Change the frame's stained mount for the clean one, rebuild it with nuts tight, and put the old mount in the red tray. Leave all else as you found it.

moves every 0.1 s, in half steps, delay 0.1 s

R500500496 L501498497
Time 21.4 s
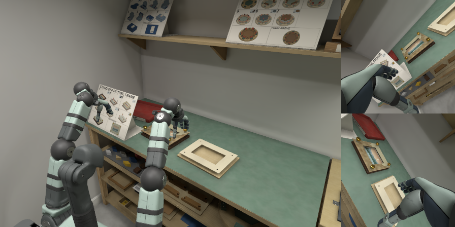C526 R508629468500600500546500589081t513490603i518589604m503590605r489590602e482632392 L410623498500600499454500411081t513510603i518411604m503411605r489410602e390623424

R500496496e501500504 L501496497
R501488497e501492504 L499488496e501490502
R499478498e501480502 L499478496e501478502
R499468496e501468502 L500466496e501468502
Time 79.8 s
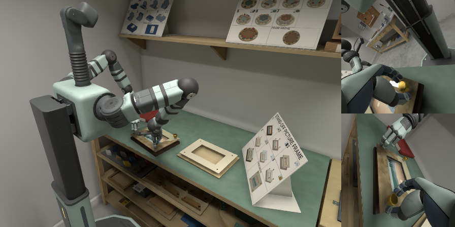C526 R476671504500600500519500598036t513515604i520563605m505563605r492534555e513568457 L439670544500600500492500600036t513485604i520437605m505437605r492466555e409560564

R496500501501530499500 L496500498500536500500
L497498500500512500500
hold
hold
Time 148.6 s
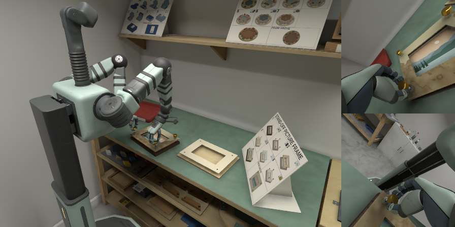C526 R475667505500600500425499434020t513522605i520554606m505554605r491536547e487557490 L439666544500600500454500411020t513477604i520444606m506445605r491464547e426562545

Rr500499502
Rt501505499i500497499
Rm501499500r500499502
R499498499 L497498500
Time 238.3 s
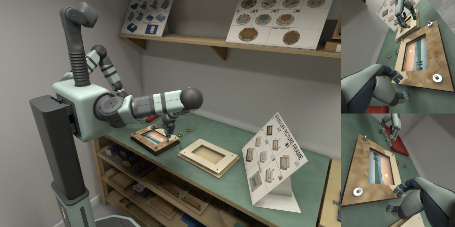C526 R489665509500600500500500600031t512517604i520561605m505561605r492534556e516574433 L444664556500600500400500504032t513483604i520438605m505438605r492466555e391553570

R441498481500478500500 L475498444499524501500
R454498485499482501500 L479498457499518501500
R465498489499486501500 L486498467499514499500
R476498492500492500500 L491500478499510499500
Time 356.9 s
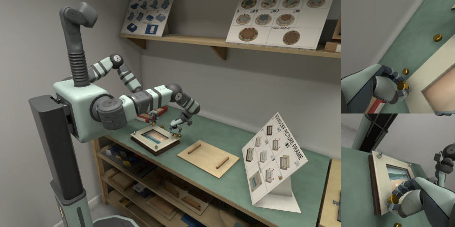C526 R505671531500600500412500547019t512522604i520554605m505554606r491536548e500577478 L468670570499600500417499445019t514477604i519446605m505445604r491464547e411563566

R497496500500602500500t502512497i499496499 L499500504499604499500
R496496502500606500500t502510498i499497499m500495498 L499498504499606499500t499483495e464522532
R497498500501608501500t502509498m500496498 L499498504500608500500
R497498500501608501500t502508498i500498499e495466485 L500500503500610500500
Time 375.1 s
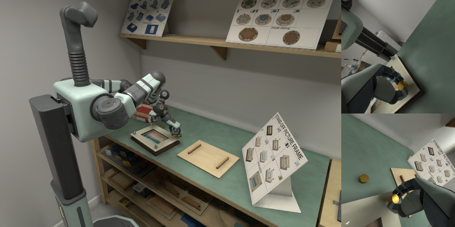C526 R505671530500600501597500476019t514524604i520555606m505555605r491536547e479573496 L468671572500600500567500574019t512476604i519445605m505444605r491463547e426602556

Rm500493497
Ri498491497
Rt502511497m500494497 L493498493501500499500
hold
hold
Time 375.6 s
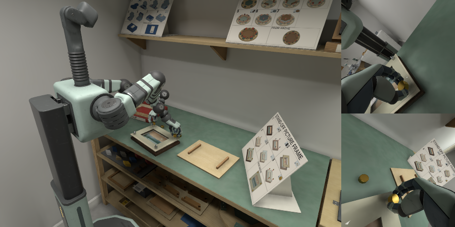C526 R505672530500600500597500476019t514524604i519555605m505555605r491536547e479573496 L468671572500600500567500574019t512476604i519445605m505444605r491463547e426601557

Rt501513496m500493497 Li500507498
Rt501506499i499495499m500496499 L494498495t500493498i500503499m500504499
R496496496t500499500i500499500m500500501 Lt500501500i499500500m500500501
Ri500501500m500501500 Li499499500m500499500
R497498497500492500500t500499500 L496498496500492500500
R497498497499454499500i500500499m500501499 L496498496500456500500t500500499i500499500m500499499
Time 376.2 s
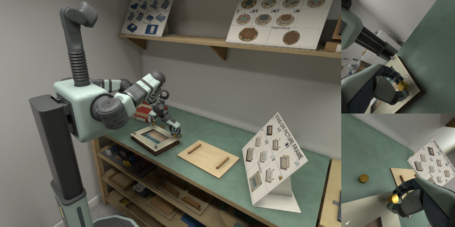C526 R504671530500600501597500477022t514522604i520557606m505557606r491536547e479572496 L467671572500600500566500575023t512479604i519444605m505443605r491463547e426601557

R499498499499416499500t500498500i500501500 L496498496500416500500t500501500i500498500m500498500
R499498499500398500500t500495500i500505500m500505500r500500501 L496498499500396500500t500505500i500494500m500495500r500500501
R497498497500394500500t499494500i500506500m500508500r500499504 L496498499501394499500t500507500m500494500r500501504
R498498496500396500500t499495500r500498505 L497496497501396499500t501505500r500503505
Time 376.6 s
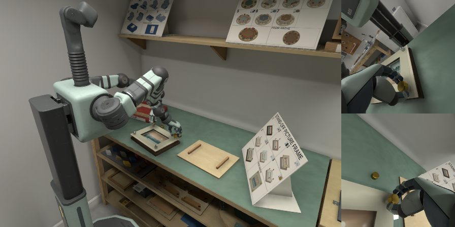C526 R504671530500600499588500547031t514518604i520562606m505562605r491536548e487563487 L467671572500600500501500600031t512483604i519439605m506439605r492464548e418587566

R500498497500400500500m500502500r500498506 L498496496500400500500i500498500r500502506
R501498499501402501500e557494428 L499498499500402500500
R501498499501402501500r500500503 L500498500501402499500r500500503
R501498499501398501500 L499498499501400499500
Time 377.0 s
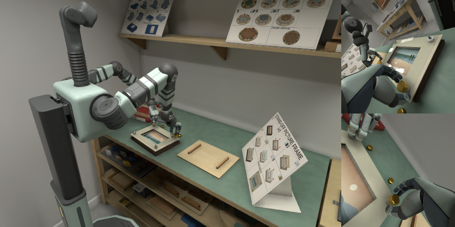C526 R504671530500600499543500590036t513516604i520564605m505564605r492534554e498561473 L467671571499600500440500580036t513485604i519437605m506437605r492466554e410572571

R500498500500394500500 L497498500501398499500
R499498499500392500500 L497498500501394499500r500500501
R499500499500390500500 L500498500501394499500
R500500497500392500500 L501498499503394497500e511482486
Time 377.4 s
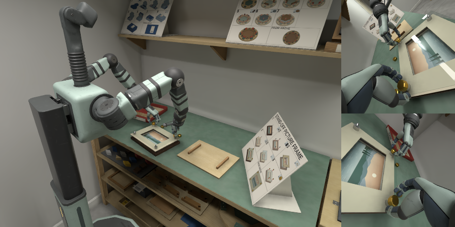C526 R504671530501600500467500594036t513515604i520564605m505564605r492534555e501566472 L467671571499600499401499514036t513485604i519437605m506437605r492466555e405563570

R500500497500396500500 L501498499501396499500
R500500497500398500500 L500498497501398499500
R497500497499400501500 L500498497501402499500
R497498497497402500500 L503498497501402499500
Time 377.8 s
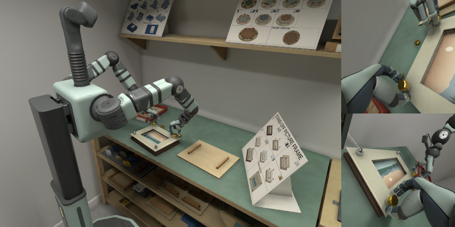C526 R504671531500600501410500543036t513515604i520564605m505564605r492534555e500580479 L467671571500600499419499442036t513485604i519437605m506437605r492466555e414562563

R498498496499398499500 L503498497503396500500
R498500496499394499500e464594535 L500498497501392501500
R498500496499394499500 L498498496500390500500
R494496497500412500500 L497500494500406500500
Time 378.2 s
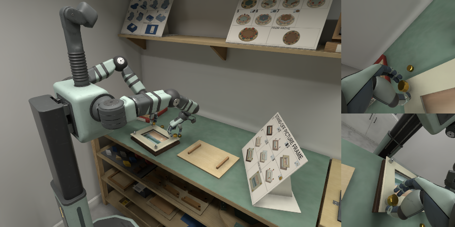C526 R505672530500600500406500467036t513515604i520564605m505564605r492534555e493598487 L468670571500600499482500402036t513485604i519437605m506437605r492466555e428570552

R493496499499452499500 L497500494500448500500
R494496497499486499500
hold
hold
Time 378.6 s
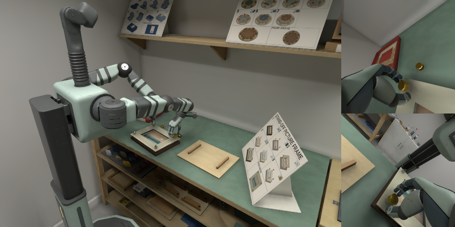C526 R504671531500600500421500439036t513515604i520564605m505564605r492534555e489601489 L468670571500600500515500401036t513485604i519437605m506437605r492466555e431574548

hold
hold
L500500503
L502500504
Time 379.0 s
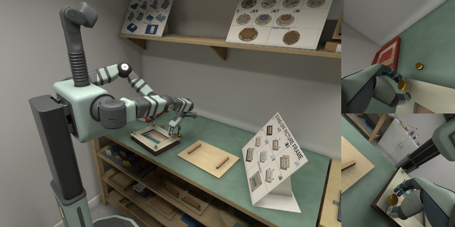C526 R504671531500600500420500439036t513515604i520564605m505564605r492534555e489601489 L468671571500600500515500401036t513485604i519437605m506437605r492466555e431574548

hold
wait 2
Rt500504500i500496500m501496500 Lt500497500i501503500m500503500
Rt500505500i500495500m501495500 Lt500493500i501504500m500504500
Ri500495500m500495500 Lt500491500i500504500m500504500
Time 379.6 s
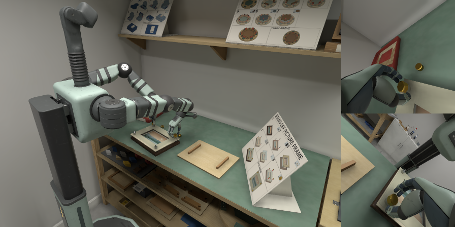C526 R504671531500600500420500440032t513517604i520562605m505562605r492534555e489601489 L468671571500600500515500401033t513484604i520438605m506438605r492466555e431574548

Rt500504500i500495500m500495500 Lt500497500i500504500m500504500
Rt500504500i500495500m500495500 Lt500498500i500504500m500504500
Rt500504500 Lt500503500i500504500m500504500
Rt500504499m500499499 Lt500498500i500501500m500501500
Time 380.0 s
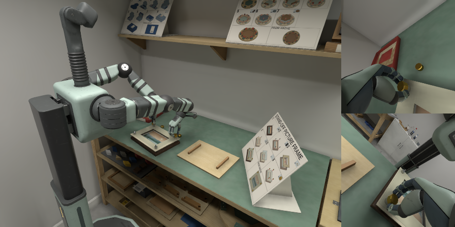C526 R504671531500600500420500440022t513521605i520556606m505556605r492534555e489601489 L468671571500600500515500401023t513479604i520443605m506442605r492466555e431574548

Rt501511497i499496498m500496498r500500498 Lt501491498i499503499m500504498r500500498
Rt501518494i499492497m499493496 L499498499t501483496i499506498m499506497
R496498496m499493497r500500498 Lm499507497r500500497
Rt502518495i499491498m500492498r500500498 Lt501484495i499507498m500508497
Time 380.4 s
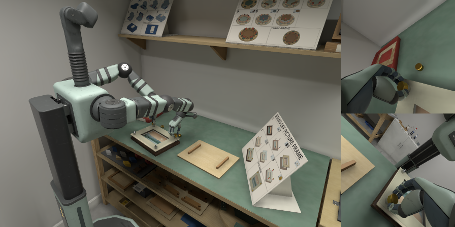C526 R505672531500600500420500440019t512523604i520555605m505554604r492534553e489601489 L469671571500600499514499401019t513476604i520446604m505444604r492466553e431574548

Rt502517495r500500498 Lm500509497r500500498
R494496497t502511497i499494499m500495499r500500498 L497498500r500500498
Rt502512497r500500498 Lr500500498
Rt501511497r500500498 Lr500500498
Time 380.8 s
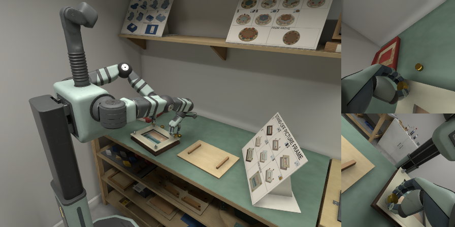C526 R505671531500600500420500440019t513523604i520555605m505554605r492534550e489602489 L469671571500600500514500401019t513476604i520446604m505444604r492466551e431574548

Rm500496498r500500498
R497498497500528500500t501510497r500501498 L499498501501528501500r500499498
R497498497500572500500r500501498 L497498503501570501500
R494496497501600499500 L497498503500598500500
R494496497500608500500t502512497i499493498m500495498r500501499 L497498503500606500500t500483495m500507498r500499498
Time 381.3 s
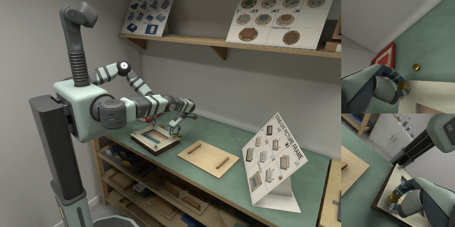C526 R505672531500600500405500470019t512523604i520555605m505554605r492535548e496593485 L469671571499600500481500402019t514477604i519447604m505445604r492465548e426568553

R494496500501606501500t503515496i499493498m500494498 L496498504500606500500
R494496500501602501500t504518495i499493498m500493498r500501499 L496500504499602499500
R494496500501602501500i499493498 L497500506499600499500e431494561
R494496500501602501500t505519494 L497498506499600499500
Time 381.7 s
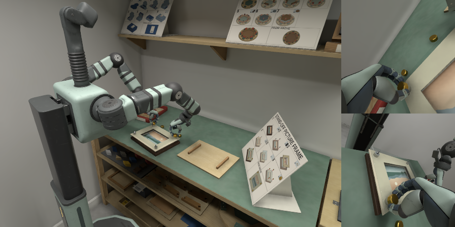C526 R505672531500600500411500546019t511522604i520554605m506554605r491536547e500576478 L468671571499600500418499443019t515477604i519447604m505446604r491464547e412562565

R496496502500604500500t505517495 L497498506500604497500
R496496502500606500500t504516496i499494498m499495498 L497500506500606497500t497482494i500504499
R496496502500608500500t504515496e498458479 L499500504499608499500
R496496502500608500500t504513496i499495498m500496498 L499500504499608499500
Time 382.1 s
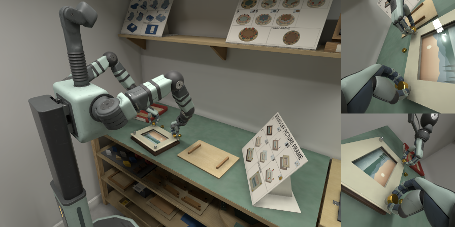C526 R505672530500600499470501595019t512522604i520554605m505553605r491536547e500564472 L468671571499600500401499515019t515477604i520447604m505445605r491464547e406565571

R496496502501606499500t504513497 L500498503499608499500
R496498502501604499500 L500498503500604500500
R496498502501602499500t504516495i498493498m500494497 L501498501501600499500t496483495i499506499
R496496502500600500500t505517495 L500498500499600499500
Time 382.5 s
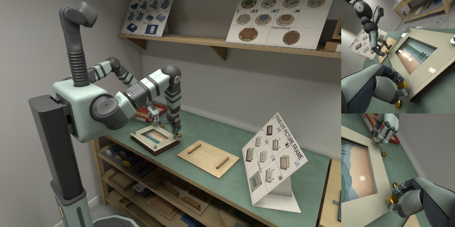C526 R505672530500600499546501589018t512523604i520554605m505554605r491536547e494560478 L468671571499600500440499580018t515476604i520446605m505445605r491464547e412576570

R497496503500600500500t505519494i498491498m499492497 L500498497499600499500
R497496503501602499500 L500500497500602500500
R497496503501608499500 L501500496500606500500e540598458
R499498501501610499500 L500498494500608500500
